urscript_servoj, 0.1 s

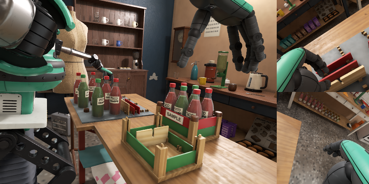R joints 70 117 -40 130 -88 73 -138, 354 -423 360, 0 1 -100, 94 -35 -1, 96, tips 15 -12 123, 21 106 124, 4 106 125, -13 107 122, -28 104 102. L joints 81 81 -91 54 130 -47 -42, 492 644 129, 5 -13 -99, -100 0 -5, 13, tips 15 -33 125, 23 -61 125, 7 -61 125, -10 -40 66, -21 -39 59. Torso joints 266. Base. Camera 78 -663 368, 45 87 -21, 89 -45 6
servoj([1.2153, 2.0483, -0.7048, 2.2700, -1.5315, 1.2819, -2.4016]) # right
rq_move(0) # right
set_thumb([0.015, -0.012, 0.123]) # right
set_index([0.021, 0.106, 0.124]) # right
set_middle([0.004, 0.106, 0.125]) # right
set_ring([-0.013, 0.107, 0.122]) # right
set_little([-0.028, 0.104, 0.102]) # right
servoj([1.4196, 1.4201, -1.5816, 0.9400, 2.2620, -0.8261, -0.7372]) # left
rq_move(220) # left
set_thumb([0.015, -0.033, 0.125]) # left
set_index([0.023, -0.061, 0.125]) # left
set_middle([0.007, -0.061, 0.125]) # left
set_ring([-0.010, -0.040, 0.066]) # left
set_little([-0.021, -0.039, 0.059]) # left
set_torso([0.266])
set_base([0.000, 0.000, 0.0000])

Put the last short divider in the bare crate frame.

servoj([1.2146, 2.0485, -0.7063, 2.2700, -1.5321, 1.2809, -2.4018]) # right
servoj([1.3791, 1.3903, -1.5924, 0.8730, 2.3288, -0.8068, -0.7927]) # left
set_thumb([0.015, -0.032, 0.125]) # left
set_middle([0.007, -0.061, 0.126]) # left
set_ring([-0.010, -0.040, 0.065]) # left
set_base([0.000, 0.000, 0.0001])
